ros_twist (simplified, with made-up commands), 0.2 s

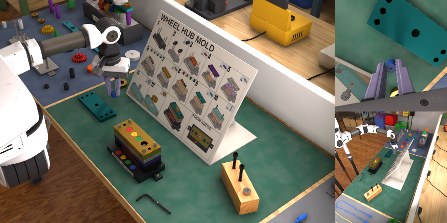R 670 338 922, 1 0 -100, -70 71 -1, 17. Base. Camera 56 -748 1861, 47 61 -64, 79 -61 0

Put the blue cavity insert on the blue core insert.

twist: {linear: {x: -0.030, y: -0.104, z: 0.115}, angular: {x: 0.03, y: 0.04, z: 0.26}}
gripper: {position: 0.000}
cmd_vel: {linear: {x: 0.000, y: 0.000}, angular: {z: 0.00}}
